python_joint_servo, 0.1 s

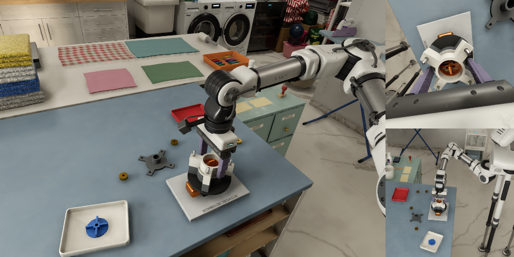R joints 36 105 -89 125 -76 82 -4, 583 183 109, -1 0 -100, 100 5 -1, 78. Torso joints 678. Base. Camera 189 476 582, 70 -40 -60, -45 -89 7
arm.servo_j([0.624, 1.834, -1.549, 2.186, -1.335, 1.438, -0.076])
arm.gripper.move(0.078)
torso.move(0.678)
base.move(0.000, 0.000, 0.000)

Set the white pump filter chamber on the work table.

arm.servo_j([0.625, 1.834, -1.549, 2.185, -1.336, 1.438, -0.078])
arm.gripper.move(0.038)
